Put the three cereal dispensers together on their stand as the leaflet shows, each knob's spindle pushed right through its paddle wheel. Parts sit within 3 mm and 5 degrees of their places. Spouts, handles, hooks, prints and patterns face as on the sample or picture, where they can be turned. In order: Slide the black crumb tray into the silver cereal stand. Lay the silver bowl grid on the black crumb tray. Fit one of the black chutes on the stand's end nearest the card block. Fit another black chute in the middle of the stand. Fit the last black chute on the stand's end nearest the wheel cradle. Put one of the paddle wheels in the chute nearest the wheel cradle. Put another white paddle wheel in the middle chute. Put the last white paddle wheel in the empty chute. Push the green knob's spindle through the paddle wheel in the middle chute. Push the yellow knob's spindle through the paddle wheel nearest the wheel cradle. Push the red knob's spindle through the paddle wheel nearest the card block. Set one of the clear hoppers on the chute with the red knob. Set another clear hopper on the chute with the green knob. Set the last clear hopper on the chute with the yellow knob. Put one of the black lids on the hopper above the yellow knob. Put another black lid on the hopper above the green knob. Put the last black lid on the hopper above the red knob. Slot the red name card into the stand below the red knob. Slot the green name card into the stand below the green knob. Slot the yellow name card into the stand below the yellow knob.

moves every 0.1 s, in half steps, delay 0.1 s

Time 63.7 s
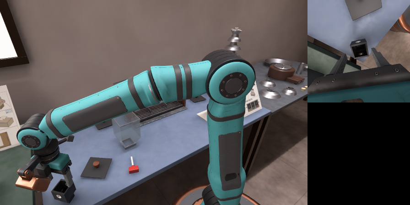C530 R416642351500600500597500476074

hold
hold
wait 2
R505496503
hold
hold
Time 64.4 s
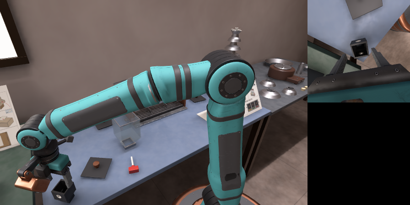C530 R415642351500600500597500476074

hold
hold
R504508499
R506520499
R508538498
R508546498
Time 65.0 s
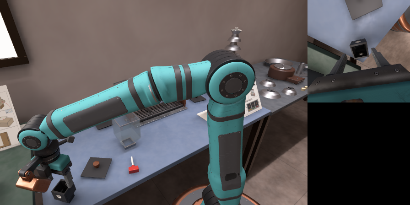C530 R416644351500600500597500476074

R506544499
R504534499
hold
hold
hold
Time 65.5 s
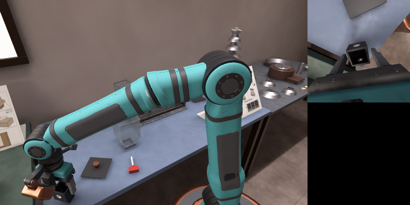C530 R417652351500600500597500476074

R502498501
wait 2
R502498500500500500460
R502498500500500500460
R502498500500500500460
R502496500500500500490
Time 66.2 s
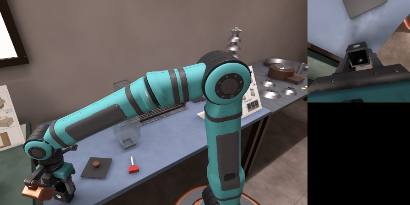C530 R417652351500600500597500476053

R502496500500500500490
R502496500500500502490
R502492500
R502484501
R506470509500504500500
R512452524500510500500
R522436546500522500500
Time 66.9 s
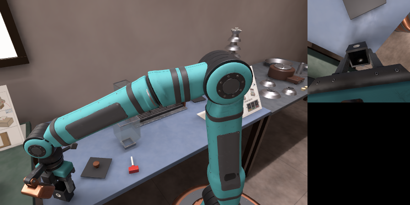C530 R417650352500600500597500475053

R531422570500534500500
R543414594500544500500
R548410610500552500500
R552408619502556499500
R553408621502560499500
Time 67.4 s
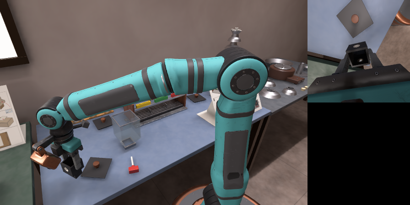C530 R424634369499600500586500450053

R553410623502560499500
R555410624502560499500
R554410624501560499500
R555410624501558499500
R553410624502560501500
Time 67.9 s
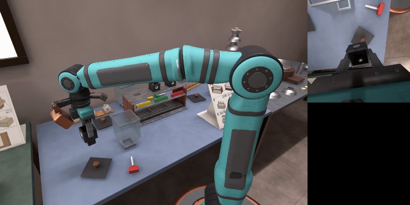C530 R434616394500600500557500418053

R553412624502560501500
R555420626503560499500
R556434630503562499500
R558456634503564499500
R559478640502566500500
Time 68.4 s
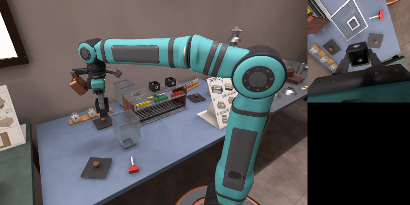C530 R445599420500600500517500401053

R561496643500568498500
R562508646500570498500
R562514648502570498500
R564516647502570500500
R564514648502570499500
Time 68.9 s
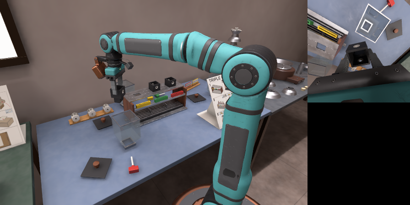C530 R458599450500600499468500405053

R564516647502572499500
R562518646502570499500
R558522639502568499500
R550526622502558499500
R541532598501546499500
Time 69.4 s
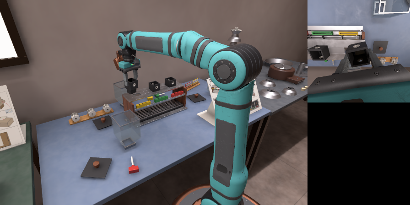C530 R470603480500600499426500432053

R528534566503532500500
R515530536
R507522514
hold
hold
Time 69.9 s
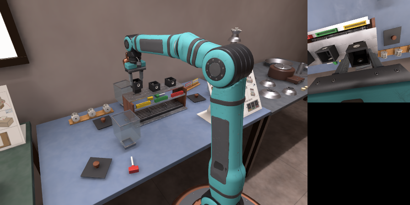C530 R475609492500600500415500447053

hold
hold
hold
R499498497
R499498494
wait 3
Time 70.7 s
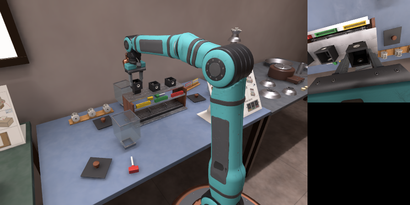C530 R475610491500600500415500447053

hold
R501502498500502500500
R501510498
R501522498498502499500
R501532498
R500540500
R500542500
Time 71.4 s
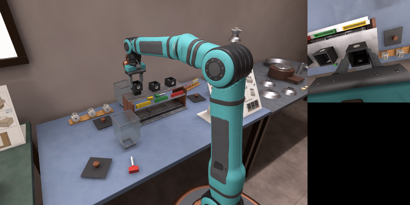C530 R475613491501600500415500448053

R501536498
R501526498
R501514498
hold
hold
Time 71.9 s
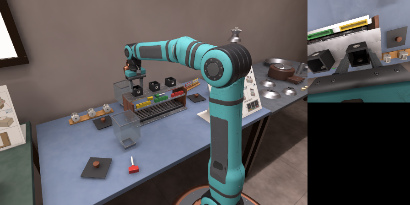C530 R475620491501600500415500448053

R501500498500502500521
hold
hold
hold
hold
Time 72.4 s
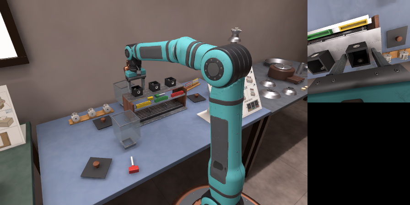C530 R475621491500600500414500448074

hold
R499488497
R499476497
R501454498
R501432498500498500500
R497410498
R489402496500494500500
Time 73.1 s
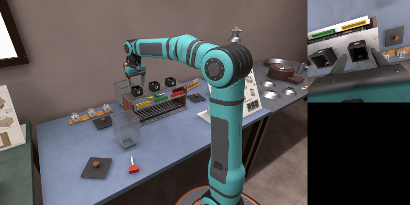C530 R475613491500600500415500448074

R466416494500484500500
R444446491500474500500
R412490488498460499500
R392526487498450499500
R376552483498444499500
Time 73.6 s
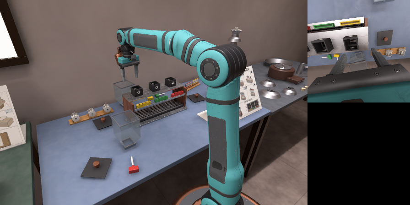C530 R464601490501600499424500435074

R369562482499440499500
R366566480499440499500
R366566481499438498500
R366566482499438498500
R368566482500438500500
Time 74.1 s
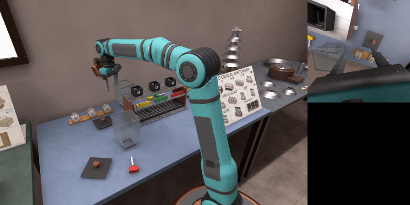C530 R437615487503600499459500409074

R366566482500438500500
R366566483500440500500
R366566484500440498500
R368566484498440498500
R368566483498438498500
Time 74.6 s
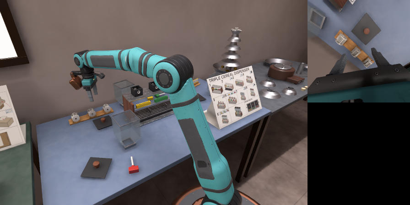C530 R411627484504600501498501400074

R369566483500440500500
R377562484500444500500
R392554487500450500500
R417540490500460500500
R442528493500472500500
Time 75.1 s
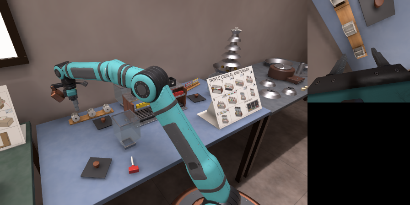C530 R382642480506600502542500409074

R469514495
hold
hold
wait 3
R504496500
R505496503
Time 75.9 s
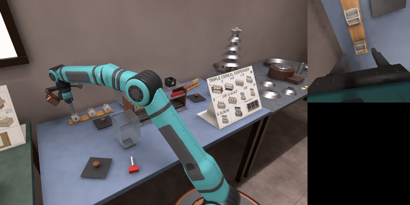C530 R376645479505600503550500414074

hold
R503496502
R503496499500498500500
hold
hold
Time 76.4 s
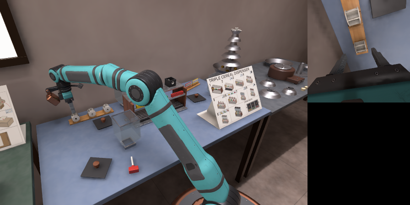C530 R377645480505600503551500414074

R507504500497500510486
R513512498492500518500
R515526498487500525500
R514534496486500527500
R508538495489498519500
